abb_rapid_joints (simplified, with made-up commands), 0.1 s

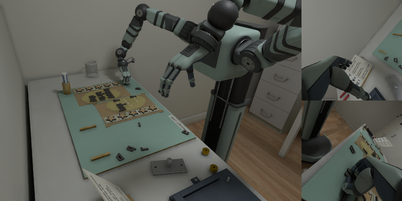R joints 122 48 -24 89 -35 -44 -117, 356 -419 7, 0 0 -100, 11 99 0, 9, tips 14 23 90, 15 53 91, 5 37 62, -8 34 55. L joints 152 52 53 104 70 -11 -40, 504 295 347, 0 0 -100, -100 0 0, 81, tips 13 10 103, 18 -89 104, 3 -89 105, -11 -90 102. Torso joints 746. Base. Camera 807 680 584, -43 -75 -50, -88 47 5
T_ROB_R: MoveAbsJ [122.0,48.3,-24.4,89.4,-34.7,-44.4,-116.8], v10, fine, tool0;
T_ROB_R: g_MoveTo 9.3;
T_ROB_R: Set_thumb [14.2,23.1,90.3];
T_ROB_R: Set_index [14.8,53.3,91.0];
T_ROB_R: Set_middle [5.5,36.8,62.1];
T_ROB_R: Set_ring [-8.2,33.9,54.9];
T_ROB_L: MoveAbsJ [152.4,51.6,52.9,104.5,70.1,-10.9,-40.3], v10, fine, tool0;
T_ROB_L: g_MoveTo 80.6;
T_ROB_L: Set_thumb [12.6,10.3,103.3];
T_ROB_L: Set_index [17.7,-89.0,104.3];
T_ROB_L: Set_middle [3.4,-89.5,105.3];
T_ROB_L: Set_ring [-10.6,-90.1,102.1];
Set_torso [745.6];
Set_base [0.0,0.0,0.0];

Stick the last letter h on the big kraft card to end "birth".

T_ROB_R: MoveAbsJ [122.8,48.2,-25.1,89.9,-34.7,-44.4,-116.9], v40, fine, tool0;
T_ROB_R: g_MoveTo 0.0;
T_ROB_R: Set_thumb [14.3,28.4,88.7];
T_ROB_R: Set_index [15.7,49.1,89.5];
T_ROB_R: Set_middle [5.5,36.7,59.5];
T_ROB_R: Set_ring [-8.2,33.9,52.6];
